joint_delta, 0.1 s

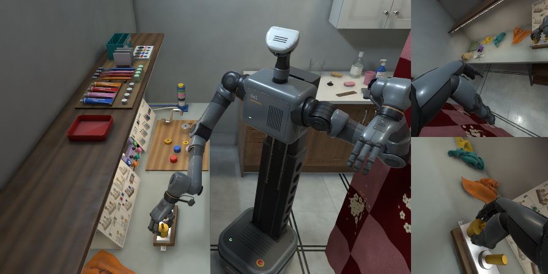R joints 35 17 -42 74 5 -67 58, 669 -87 87, -1 1 -100, 99 -16 -1, 37, tips 17 22 123, 26 75 124, 6 76 124, -13 40 59. L joints -24 67 89 135 107 -114 23, 266 442 545, 0 0 -100, -100 0 0, 96, tips 17 13 122, 29 -106 123, 6 -107 125, -18 -107 121. Torso joints 776. Base. Camera 1125 593 1158, -58 -56 -60, -69 72 0

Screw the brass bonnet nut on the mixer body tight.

R556435476398435361766486t501517496i499492499m500492498r500501498 L500500501502501500502500
